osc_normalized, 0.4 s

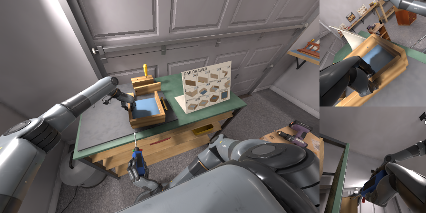R 298 28 54, 100 -7 1, 5 82 56, 36, tips 17 23 123, 26 73 125, 6 77 124, -15 69 121. L 636 12 72, -1 5 -100, 14 99 5, 8, tips 17 -33 123, 24 -58 125, 6 -57 125, -13 -56 121. Base. Camera 124 -26 634, 62 -22 -75, -33 -94 0

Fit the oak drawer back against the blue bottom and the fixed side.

[0.110, 0.039, -0.015, 0.000, 0.000, 0.000, 0.55, 0.000, 0.000, 0.000, 0.000, 0.000, 0.000, 0.000, 0.000, 0.000, 0.000, 0.000, 0.000, -0.007, -0.033, -0.004, 0.000, 0.000, 0.000, 1.00, 0.003, 0.006, 0.008, 0.000, 0.000, 0.000, 0.000, 0.000, 0.000, 0.000, 0.000, 0.000, 0.000, 0.000, 0.000]
